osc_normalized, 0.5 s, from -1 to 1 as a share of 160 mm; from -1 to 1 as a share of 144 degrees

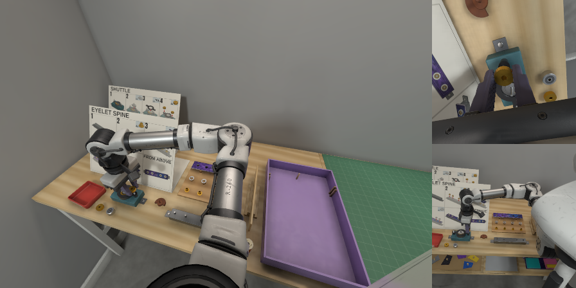R 676 152 77, 0 -1 -100, -78 62 -1, 24. Base. Camera 250 -28 592, 71 -25 -65, -33 -94 0

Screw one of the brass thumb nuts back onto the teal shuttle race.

[-0.001, -0.007, -0.039, 0.000, 0.000, 0.000, 1.00, 0.000, 0.000, 0.000]
